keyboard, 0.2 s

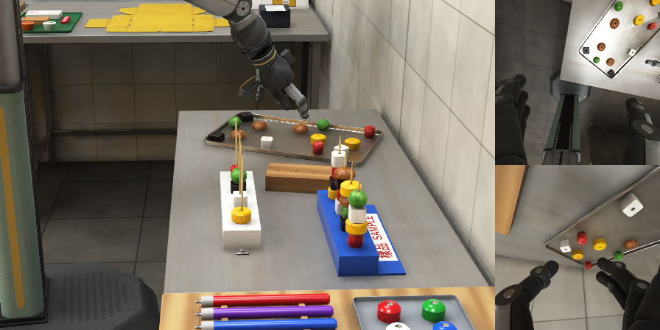R 110 581 1810, 46 84 30, -54 0 84, 51, tips 0 -35 145, 23 106 126, 0 34 147, -23 33 146. L -41 312 2143, 0 100 0, 19 0 -98, 126, tips 0 76 145, 23 -74 147, 0 -74 147, -23 -74 147. Base. Camera 717, 0 37 93, 100 0 0

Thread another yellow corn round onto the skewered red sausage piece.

R> d21 f17 w37 q3
